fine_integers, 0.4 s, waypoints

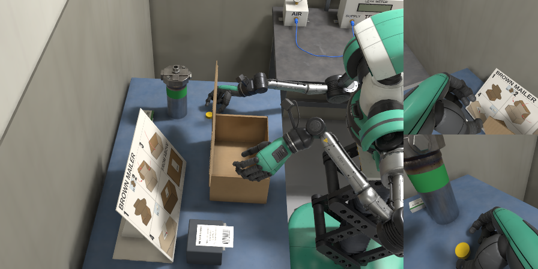R 596 -253 35, 54 46 -70, 65 -76 0, 32, tips 15 14 125, 15 79 126, 6 44 74, -10 40 66, -22 39 59. L 489 319 372, 70 -33 -63, -42 -91 0, 31, tips 15 -24 124, 21 -70 125, 4 -70 126, -12 -71 122, -27 -73 109. Base. Camera 536 1269 1433, 5 -70 -71, -100 -7 1
59617,-25262,3512,-25105,-9262,-10459,3245,1532,1391,12473,1544,7908,12576,614,4364,7396,-1001,3987,6587,-2157,3900,5949,48908,31871,37154,26159,-5787,12405,3093,1506,-2382,12428,2097,-6958,12548,408,-6991,12558,-1244,-7063,12161,-2744,-7270,10939,0,0,0

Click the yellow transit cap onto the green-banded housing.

60811,-24310,1738,-25156,-9159,-10483,2794,1538,1595,12465,1553,7558,12567,614,4366,7478,-1001,4048,6618,-2057,3900,5949,48883,31844,37181,26150,-5795,12414,3075,1514,-2348,12433,2094,-6883,12564,410,-6928,12516,-1248,-7093,12168,-2742,-7253,10938,1,-1,0
